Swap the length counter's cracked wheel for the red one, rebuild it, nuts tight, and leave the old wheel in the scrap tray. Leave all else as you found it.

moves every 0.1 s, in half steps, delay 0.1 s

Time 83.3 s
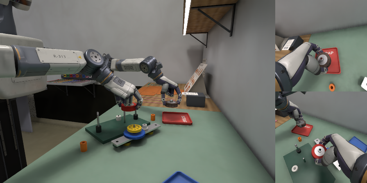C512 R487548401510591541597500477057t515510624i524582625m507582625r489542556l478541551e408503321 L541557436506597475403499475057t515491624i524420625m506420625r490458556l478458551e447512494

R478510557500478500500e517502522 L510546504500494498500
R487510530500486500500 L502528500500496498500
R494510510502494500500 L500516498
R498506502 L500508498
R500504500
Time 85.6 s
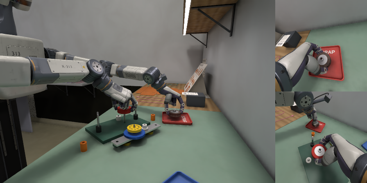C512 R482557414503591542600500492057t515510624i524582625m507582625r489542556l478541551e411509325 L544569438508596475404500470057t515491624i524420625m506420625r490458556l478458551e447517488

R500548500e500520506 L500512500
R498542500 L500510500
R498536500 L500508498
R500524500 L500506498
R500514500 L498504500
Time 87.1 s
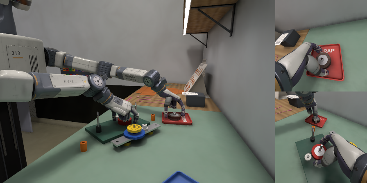C512 R482570414503591542600500492079t515500624i524593625m506593625r490541561l478539555e410515326 L544573437508596475404500470080t515501624i524407625m506406626r490459561l478460555e446519487

R500482500 L500484500r500500502l500500502
R500466500t500501500 L500470500l500500502
R500450500r500500502l500500502 L500456500t500498500i500501500m500501500r500500501e506474510
R500438500 L494452494502510500500t500487500i500512500m500512500
R500432500t500502500i500499500m500499500r500499503l500500502e504454496 L488456482506526502500i500512500
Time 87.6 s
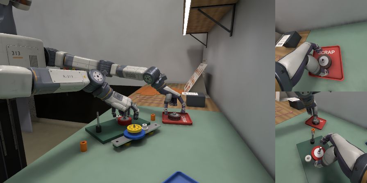C512 R482564414504591542600500492078t515500624i524593625m506593625r490541563l479539557e410512326 L544568437508596475404500470079t515500624i524407625m506406626r490460566l479461559e447516489

R498440482494508502500t500513500i500488500m500488500e500454492 L475470467508540502500t500489500i500511500m500511500
R499454452486522502500e494458486 L467478451508548502500t501495500i500502500m500502499
R496476424482534504500i500489500m500489500e490470484 L458488445508548500500t500498500i500502500m500502500
R497488404478540505500t500504500i499499500m500498500e485472480 L456490439508550500500t500496500i500503500m500504499
R497496396478540507500i500498500m500498500e483478478 L454496439508550500500t500501500i500501500m500501500
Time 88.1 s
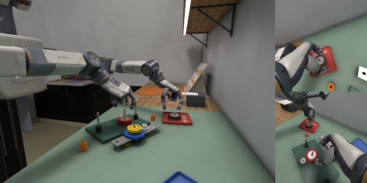C512 R482551405507593535598500479055t515512624i524582626m506582625r490540566l478539559e409502323 L537560428500598480400500503053t515486624i524419625m506418625r490460566l479461559e447513491

R497502394478540509500t500505500i500497500m500497500r500500499e481480479 L454498439508550498500t500501500m500501500
R499510394478540511500t499500500i500499500m500499500r501500500e488484486 L454502441508550498500t500501500
R499520398478540513500t500507499i500496499m500496499r500500499l501500499e490490488 L456500441508550498500
R500534414480540513500t500498500i500501500m500501500r500500501l501500500e502502502 L456502441508548496500
R500548438482536512500i500501500m500501500e512510514 L456502441508548496500
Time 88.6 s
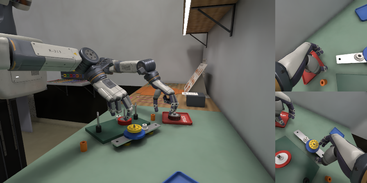C512 R481553375508599512582500443046t515517624i524578625m506578625r490540566l479539559e406498318 L524560412494599490413500549051t515486624i524420625m506421625r490460566l479461559e448514487

R501548466488526510500l500500501 L461506449506546496500
R502538486 L467512459506544496500
R500524496 L479516475504530496500
R500516500 L490518486
R500510502 L498514498500504500500
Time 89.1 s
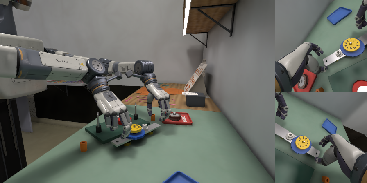C512 R481563368503600504573500431051t515514624i524580625m506580625r490540567l479539560e408502321 L516562402496600497435500576051t515486624i524420625m506421625r490460566l479461559e447516482

L500508502
hold
hold
L500502500
R500510500 L500510500
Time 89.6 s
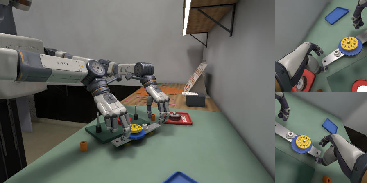C512 R481564369504600504573500431051t515514624i524580625m506580625r490540567l479539560e408502321 L516564402496600497435500576051t515486624i524420625m506421625r490460566l479461559e447516482

R500520500t500506500i500495500m500495500 L500520500t500495500i500505500m500505500
R500530500 L502528500
R500530500i500495500m500495500 L502530500t500495500i500505500m500505500
R500526500t500504500i500495500m500495500 L500526500t500496500i500505500m500505500
R500518500t500504500i500495500m500495500 L498518500t500496500i500505500m500505500
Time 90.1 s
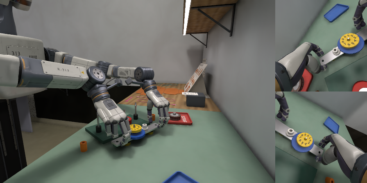C512 R481569369504600504573500431041t515519624i524575625m506575625r490540567l479539560e408505321 L516569402496600497435500576041t515481624i524426625m506426625r490460566l479461559e446519481

R500508500t500504500i500495500m500495500 L500508500t500496500i500505500m500505500
R500502500t500504500i500495500m500495500 Lt500496500i500505500m500505500
Rt500499500i500499500m500495500 L500500500t500501500i500501500m500505500
Rt500504499i500498499m500499499r500500499 Lt500495499i499502499m500501499
Rt501512497i499495498m500497498r500500497l500500498 Lt501487497i499505498m500503498r500500498l500500498
Rt501520495i499492498m500494497l501500497 Lt502480495i499508498m500506497r500500497
R500494500t501520495i499491498m500492497r500500497 L500494500t502481495i499509498m500508497l501500497
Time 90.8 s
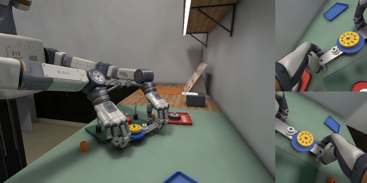C512 R481571369504600504573500431033t515522624i524570625m506569625r490540566l479539559e408506321 L516571402496600497435500576033t515479624i523431625m506431625r490460566l479461559e446520481

R500482500t501518496r500500497l501501497 L500482500t501482496i499510498r500500497
R498458502i499490498r500500497e500476498 L498458502m500509497r500500497l501499498
R494434506r500500497l500500498e500460498 L494434506l500500498e506484508
R482416516r500500497l500500498 L485416518r500500497l500500498e509458540
R467410533 L467412535
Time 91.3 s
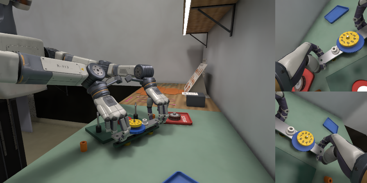C512 R481564369504600504573500431031t515524624i524570625m507569625r490540561l479540555e408502321 L516564402496600497435500576031t515477624i524431625m506432625r490460561l479460555e447517482

R451422553r500501497l500501498 L451422553r500499497l500499498
R438442568 L438442568
R432468574e521480529 L432466574
R432484574r500501499l500501498e523486531 L432484576r499499498l500499498
R442500562e523496533 L442500564
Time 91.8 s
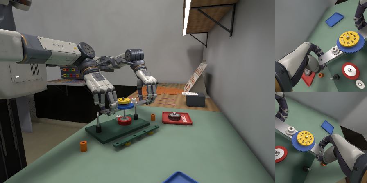C512 R468547382504600504573500431031t516524624i524570625m507569625r490541558l478541552e410494324 L503547415496600497435500576031t515477624i524431625m506432625r491459558l479459553e446511504

R459510543 L457512545
R479516523r499501499 L477516525
R492514510 L490516510r500498500
R498510502 L498510502
hold
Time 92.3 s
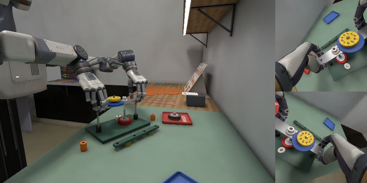C512 R459549393504600504573500431031t516523624i524570625m507569625r490542556l478542551e414495329 L494549426496600497435500576031t515477624i524431625m506432625r490457556l478458551e441513518

R500502500 L500502500
hold
hold
hold
R498500500 L498502500
R498504500 L498504500
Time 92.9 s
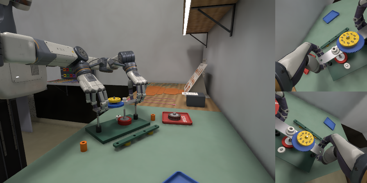C512 R459550393504600504573500431031t516523624i524570625m507569625r490542556l478542551e414496329 L494550426496600497435500576031t515477624i524431625m506432625r490457556l478458551e441513518

R498510500 L498512500
R500516500 L500516500
R500520500 L500520500
R500522500 L500520500
R500520500 L500520500
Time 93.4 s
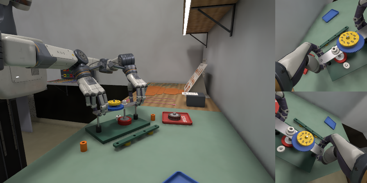C512 R459553393504600504573500431031t516523624i524570625m507569625r490542556l478542551e414497329 L494554426495600497435499576031t515477624i524431625m506432625r490457556l478458551e441514518

R500516500 L500516500
R500508500
hold
hold
R498512500 L498512500
R498526500 L500528500
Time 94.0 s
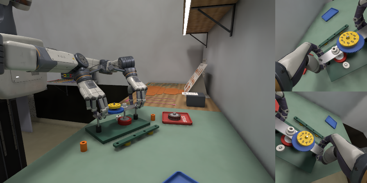C512 R459556393504600504573500431031t516523624i524570625m507569625r490542556l478542551e414500329 L494556426496600497435500576031t515477624i524431625m506432625r490457556l478458551e441516518

R500540500e502514504 L500540500
R500540500 L500540500e496512502
R500532500 L500534502
R498524500 L500524502
R498516500 L498514500
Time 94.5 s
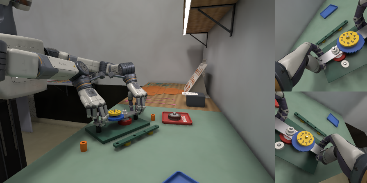C512 R459565393504600504573500431031t516523624i524570625m507569625r490542556l478542551e414503330 L494565426496600497435500576031t515477624i524431625m506432625r490457556l478458551e440519518

R500506500t500513497i499493498m499494498r500501500 L500506500t500486497i500507498m499506498
Rt500505499i500498499m500498499 Lt500495499i500502499m500502499
Rt500499500i500501500m500501500r500499500 L500500500t500501500i500499500m500499500
R500500500t500497500i500503500m500503500r500499500 Lt500503500i499497500m500497500
Rt500495500i500505500m500505500 Lt500505500i500495500m500495500
Rt500491500i500510500m500510500r500500503l500499504 Lt500509500i500490500m500489500r500502503l500500503
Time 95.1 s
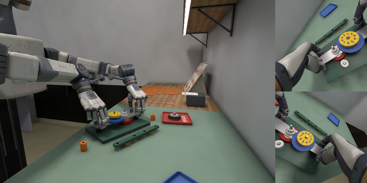C512 R459567393504600504573500431036t516521624i524572625m506571625r490542556l478542551e414504330 L494567426496600497435500576036t515480624i524429625m506429625r490457556l478458551e440520518

Rt500493500i500507500m500508500r500499504l500499503 Lt500507500i500492500m500491500r500501503l500501503
Rr500499507l501498506 Lt500503500m500495500r500502506l501502506
Rl500500503 Li500499500r500501503
R500494500r500499504l500500503 L500494500l500500503
R500482500r500500502l500500502 L500482500r500500502l500500502
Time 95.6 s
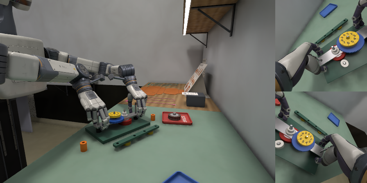C512 R459567393504600504573500431052t515514624i524580625m507580625r490541563l478540556e414504330 L494567426496600497435500576052t515486624i524420625m506420625r490459562l479460557e440520518

R500464500r500500502 L500464500l500500502
R500446500 L500446500r500500502l501501502
R500432500l501500501 L500430500r500500502
R500424500 L500424500
R496434486498496500500t500505500i500495500m500496500l501499501e488460482 L512432504500506498500t500495500i500505500m500504500r500501502
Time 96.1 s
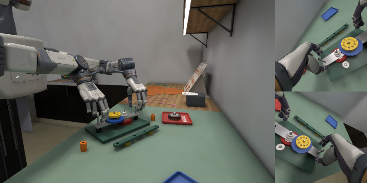C512 R459554393504600504573500431052t515513624i524580625m507580625r490540566l478540559e414497329 L494554426496600497435500576051t515486624i524420625m506420625r490459565l479461559e441514518

R491450462498486502500e469462461 L532450509500516498500
R486474436498476502500t500505500i500495500m500496500 L554478516502524498500t500495500i500505500m500504500
R482498416498472502500t500504500i500495500m500496500 L575500520502528498500t500496500i500505500m500504500
R479520409498470502500t499504500m500496500 L579524520502530498500t500496500m500504500
R480544415496470502500m500496500 L571548520502530498500t500498500i500501500m500501500
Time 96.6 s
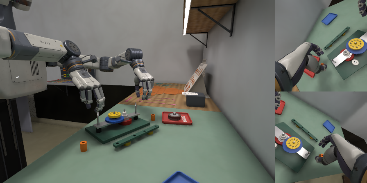C512 R456546381502600503582500442041t516519624i524574625m506575625r490540566l479539559e404493317 L504546429497600498447500585040t515481624i524426625m506425625r490460566l479461560e443512514

R484560434496470502500t500503500m500499500 L552566517502530496500t500492499i499503500m500503500r500500498l500500498
R489572456498472502500m500499500e445528460 L534572513502528496500t500498500i500501500m500501500r499500500l500499500
R493568476498474500500t501506499i499497500m500498500e463522475 L518566507502526496500t500491498i500505499m500505499r500500498l500500499
R498556488498478500500t500499500i500501500m500501500 L506548504500522496500t500503500i500499500m500500501r500500501l500500501
R500536496498484500500t500506499i500497500m500498500r500500499l500500499 L502532500500516496500m500500501
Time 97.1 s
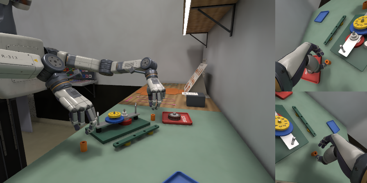C512 R452560366500600501594500465033t515523624i524571625m506572625r490540566l479539559e387499303 L516561432499600500470500595030t515474624i524430625m506429625r490460565l479461559e445517502

R502516500t500498500i500501500m500500501r500500501l500500501 L502514500e502498494
R498508502 L500508500t500502501
Rt500496501r500500501l500500501
hold
hold
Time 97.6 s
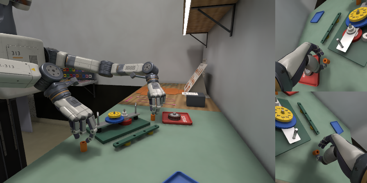C512 R452566366500600500596500471033t515523624i523571625m506571626r490540567l479539560e386501302 L516566432500600500477500597034t515478624i523429625m506429626r490460566l478461559e445519501

hold
R500516500 L498516500
R500532498t500506500i500496500m500494500 L498532500t500494500i500504501m500506500
R500538500 L500538500
R502528500t500506500i500496500m500494500 L500530500i500505500m500506500
R500516500t500505500i500496500m500494500 L500516500t500495500i500507500m500506500
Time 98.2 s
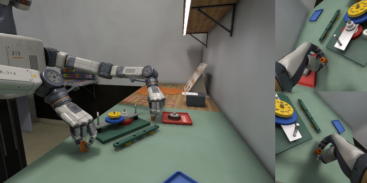C512 R452571366500600500596500471025t515527625i523568625m506566626r490540567l479539560e386504302 L516571432500600500476500597025t515473625i523432626m506434626r490460566l478461559e445521500

Rt500505500i500496500m500494500 Lt500496500i500507500m500506500
Rt500504500i500496501m500494500 L500500500t500496500i500506500m500506500
Rt500505499i500496500m500494499 Lt500500499i500507499m500501499
Rt499500500i500495500m500499499 Li500507500
R500498500t500503499i500498499m500498499 L500498500t500495499i500502499m500504498
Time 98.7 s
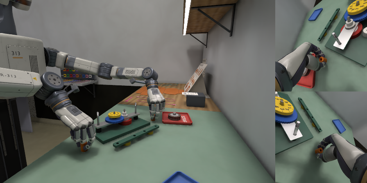C512 R452573366500600500596500471015t515531625i524563626m507559626r490540567l479539560e386505303 L516573432500600500476500597016t515471625i524441626m506439626r490460566l479461559e444522500

R500492500t500508498i500496499m500496498r500500498l500500499 L500492500t501488497i499503498m500506498r500500499l500500499
R500470502t501514496i499495498m499493498r500500497l501500497 L500472500r500500497l501500497
R502440504t501512497m499494498 L498444500t501488497i499504498m500506498
R504414512r500500497l501501497e506458500 L492418498r500500497
R505400524r500500497l501501497 L482404495i499505498r500500497l501499497
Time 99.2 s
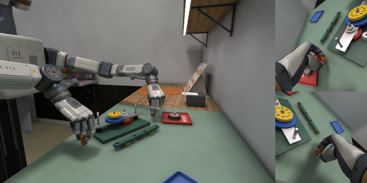C512 R453562367500600500596500471013t515532624i524562625m506558626r490540564l479539557e386500302 L515563432500600500476500597014t516469624i524441625m506440626r490460563l479461557e445518502

R509402544 L468404491t501488497m499507497
R514416566r500500497l500500498e553456539 L450412487r500500497
R520440581l500500498e570462556 L435434482r500499497l500500498e495474540
R523464593e576472566 L421460478t501488497i499506499l500500498
R520488585r500501497l500501498 L427484480t501486496i499507498m500508497r500499498l500500498
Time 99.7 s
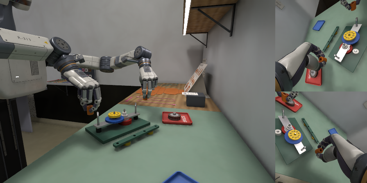C512 R456544381500600500596500471013t515532625i524562625m506558626r490540560l479540554e396491309 L504544429501600500476500597014t516469624i524441625m506440625r490460559l479460553e445512509

R514508562 L446508484t501485496m500509497r500499498l500499498
R509514534 L472516491
R502514510r500501498l500501499 L490514494r499499499
R500510502 L498508498m500508496r499499499l500499499
R498506500 L500506500
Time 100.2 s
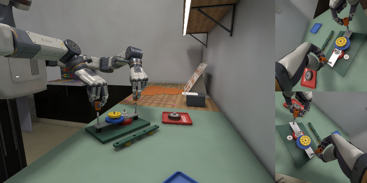C512 R458546392500600500596500471013t515532625i524562625m506558626r490542556l478541551e407491320 L494546426500600500476500597013t516469625i524441625m506441626r490458556l478459551e443513514

R500504500r499502499
hold
hold
hold
R498500498 L500502500502500498500
R498504498 L498504502504500494500
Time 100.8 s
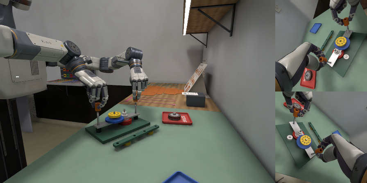C512 R458546392500600500596500471013t515532625i524562625m506558626r490543556l478542551e407491320 L494546426500600500476500597013t516469625i524441625m506441625r490458556l478458551e443513514

R498510498 L498510500
R498518498 L500516500502500498500
R500522500 L500522500
R500522500 L500522500
R500518502 L500520500
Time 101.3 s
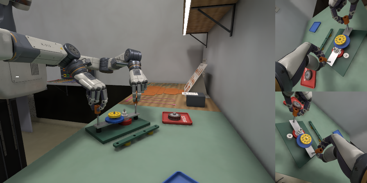C512 R458550392500600500596500471013t515532625i524562625m506558626r490543556l478542551e407494320 L494550426503600502476499597013t516469625i524441625m506441625r490458556l478458551e442514515

R500514500 L500516500
R500510500 L500510500
hold
hold
hold
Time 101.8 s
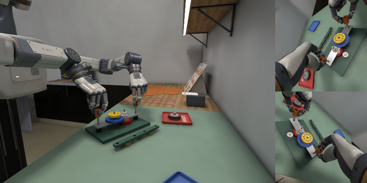C512 R458552392500600500596500471013t515532625i524562625m506558626r490543556l478542551e407495320 L494552426503600502476499597013t516469625i524441625m506441625r490458556l478458551e442515515

R500512500 L500512500
R500524500 L500524500
R500534500e502514502 L500534500
R500534500e502510502 L500534500e498510500
R500528500 L500530500
R500520500 L500518500
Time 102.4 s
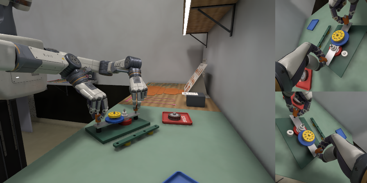C512 R458558392500600500596500471013t515532625i524562625m506558626r490543556l478542551e407498320 L494559426503600502477499597013t516469625i524441625m506441625r490458556l478458551e442518515

R500514500 L498514500
R500506500t501508498i499496499m500497499 Lt500489497i499505499m500507497r500499500
Rt500503500i500499500m500499500 Lt500496499i500502499m500502499
Rt500499500i500501500m500501500 Lt500501500i500499500m500499500r500501500
R500500500t500497500i500503500m500503500 Lt500503500i500497500m500497500r500501500
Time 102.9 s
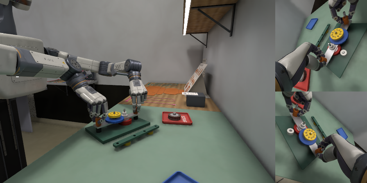C512 R458561392500600500596500471014t515531625i524562626m506559626r490543556l478542551e408499320 L494561426503600502476499597014t516469625i524441626m506441625r490457556l478458551e441519515

Rt500495500i500505500m500505500 Lt500505500i500495500m500495500
Rt500490499i500510499m500513499r500498504l500499502 Lt500510500i500487500m500488500r500501504l500501503
Rt500493500i500507500m500511500r500499503l501498505 Lt500507500i500490500m500490500
Ri500504500m500507500r500498507l500499504 Lt500503500m500494500r500501507l501502506
Rr500500504 Ll500501503
